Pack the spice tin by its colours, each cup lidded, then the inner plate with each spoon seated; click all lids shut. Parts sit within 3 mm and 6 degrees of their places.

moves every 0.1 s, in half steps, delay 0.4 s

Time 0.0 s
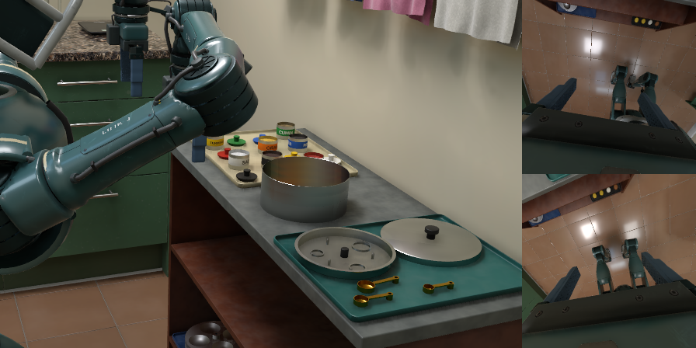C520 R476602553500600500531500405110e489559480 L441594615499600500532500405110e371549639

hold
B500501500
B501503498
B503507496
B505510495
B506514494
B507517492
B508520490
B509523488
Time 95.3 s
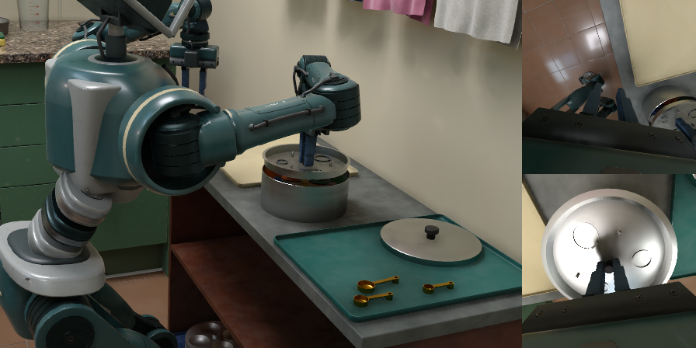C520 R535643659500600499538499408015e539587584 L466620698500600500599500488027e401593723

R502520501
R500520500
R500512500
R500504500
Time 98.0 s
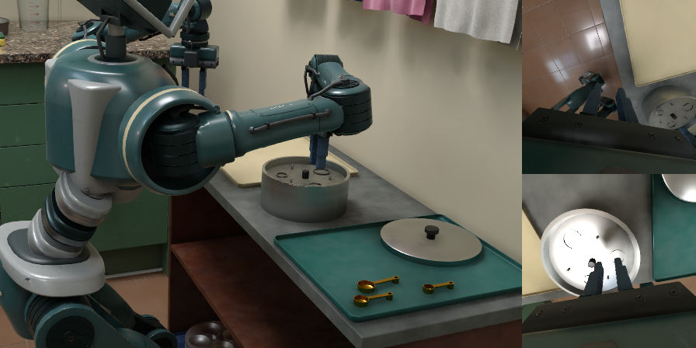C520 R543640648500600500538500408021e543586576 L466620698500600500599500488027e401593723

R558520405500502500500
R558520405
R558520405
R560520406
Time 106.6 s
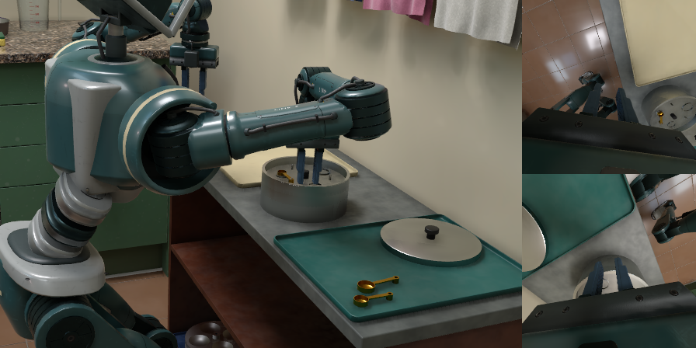C520 R535642624500600501400500494021e547581551 L466620698500600500599500488027e401593723

R539506395500560500500
R540508393498558499500
R540508393497556501500
R540508393499554502500
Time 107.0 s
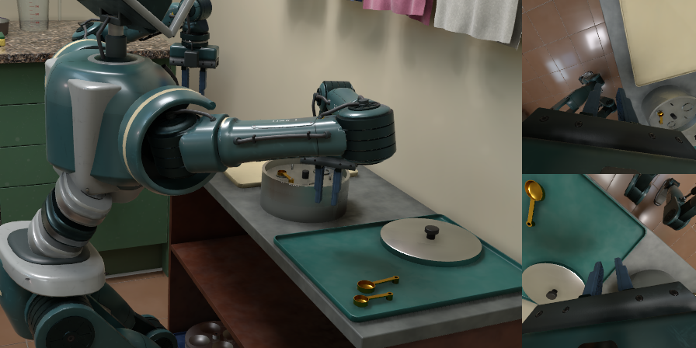C520 R543644601500600500407500537021e545583527 L466620698500600500599500488027e401593723

R539510395500548500500
R538514397498542499500
R536532402498534499500
R532550416498524499500
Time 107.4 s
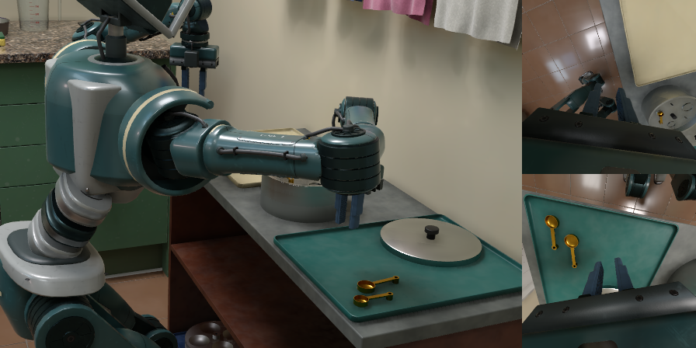C520 R551645578500600500431500573021e535588505 L466620698500600500599500488027e401593723

R521558446
R509552473
R503532493500500500500
R501510498
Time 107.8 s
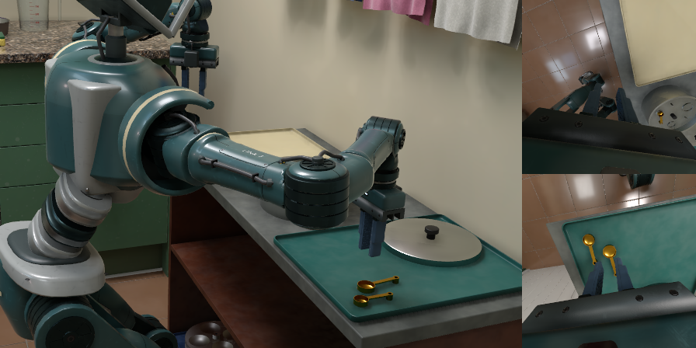C520 R558649556500600500458499591021e523595490 L466620698500600500599500488027e401593723

hold
hold
hold
hold
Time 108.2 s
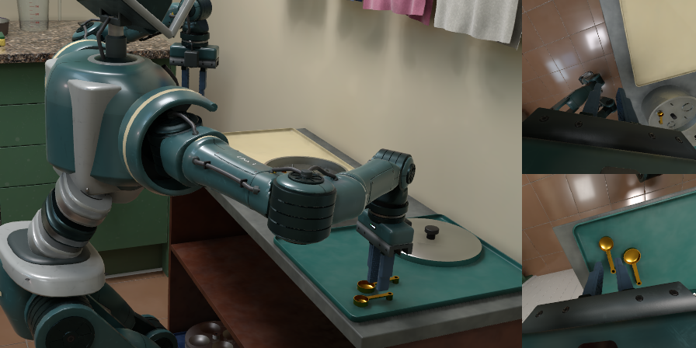C520 R561660548500600500462500593021e519598487 L466620698500600500599500488027e401593723

R499500502
hold
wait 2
R499516502500498500500
R499530502500496500500
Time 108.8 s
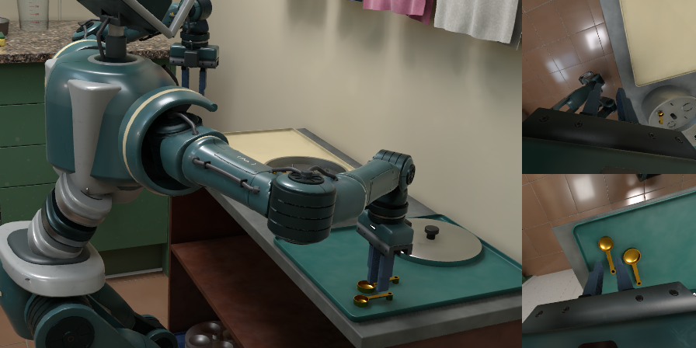C520 R561660548500600500462500593021e519598487 L466620698500600500599500488027e401593723

R500534500
R500530500
R500518500
hold
R500500500
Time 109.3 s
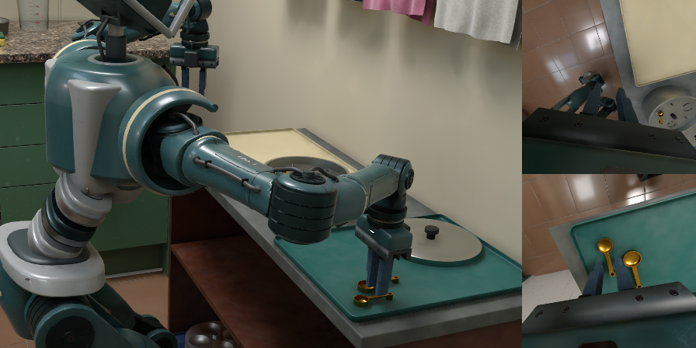C520 R561663549500600500461500592021e520598487 L466620698500600500599500488027e401593723

R500500500500500500478
hold
hold
hold
hold
